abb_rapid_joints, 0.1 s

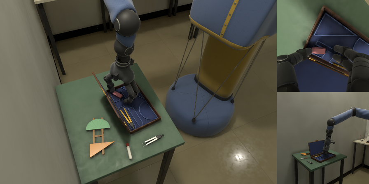R joints 107 23 -115 105 -67 3 66, 769 -46 30, 12 1 -99, -25 97 -3, 65, tips 0 -45 171, 15 43 172, -15 43 172. Torso joints 573. Camera 1141 470 844, -43 -45 -78, -75 66 2
MoveAbsJ [106.8,22.9,-115.4,104.6,-66.7,3.2,65.6], vmax, fine, tool0;
g_MoveTo 64.9;
Set_thumb [0.0,-44.6,170.9];
Set_index [15.2,42.7,171.7];
Set_middle [-15.2,43.0,171.7];
Set_torso [573.4];

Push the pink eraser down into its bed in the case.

MoveAbsJ [106.0,22.2,-114.4,103.7,-68.6,3.4,74.5], vmax, fine, tool0;
g_MoveTo 63.6;
Set_thumb [0.0,-43.0,170.8];
Set_index [15.2,42.6,171.7];
Set_middle [-15.2,42.9,171.8];
